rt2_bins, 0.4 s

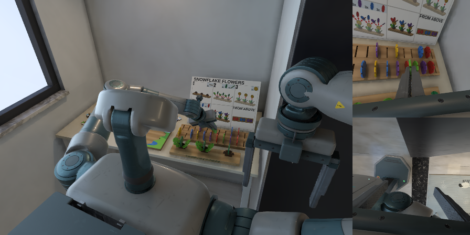R 185 -278 421, 0 0 -100, 0 -100 0, 128. L 754 53 129, 62 -22 -75, 14 -91 39, 3. Base. Camera -216 -247 845, 74 40 -54, 44 -89 -5

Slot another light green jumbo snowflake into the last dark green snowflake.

0 128 128 128 128 128 128 0 79 119 124 79 121 129 254 128 128 128
